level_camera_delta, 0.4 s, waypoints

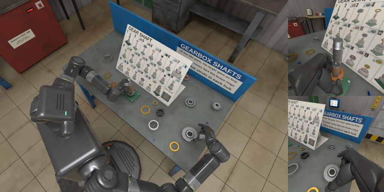R 298 974 319, -43 87 25, 50 0 86, 72, tips 15 -12 123, 15 106 124, 6 44 74, -10 40 66, -21 39 60. L -108 1055 684, 58 79 20, 33 0 -94, 31, tips 16 -15 109, 16 -78 109, 6 -45 63, -10 -43 56, -22 -42 51. Base. Camera 1924, -1 86 51, 100 1 0

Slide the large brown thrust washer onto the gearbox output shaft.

R500500500500500500499t500500500i500500500m500500500r500500500l500500500 L500507501500500500485t500492499i501508498m500500500r500500500l500500500 B500500500
